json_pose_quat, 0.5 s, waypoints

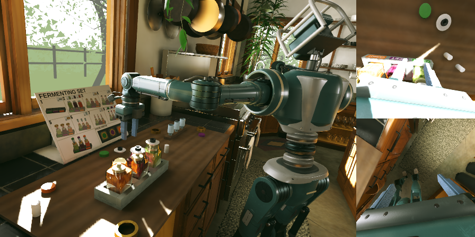R 364 -202 254, 0 0 -100, 0 -100 0, 110. L 229 678 150, -1 0 -100, 52 -85 -1, 44. Base. Camera -576 888 476, 85 -44 -28, -43 -90 11
{"right": {"position": [0.364, -0.202, 0.254], "rotation": [0.000, -1.000, 0.000, 0.000], "gripper": 0.110}, "left": {"position": [0.229, 0.678, 0.150], "rotation": [0.002, -0.963, -0.271, 0.003], "gripper": 0.044}, "base": [0.000, 0.000, 0.000]}

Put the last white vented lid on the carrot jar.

{"left": {"position": [0.371, 0.683, 0.067], "rotation": [0.002, -0.961, -0.275, -0.001], "gripper": 0.046}}
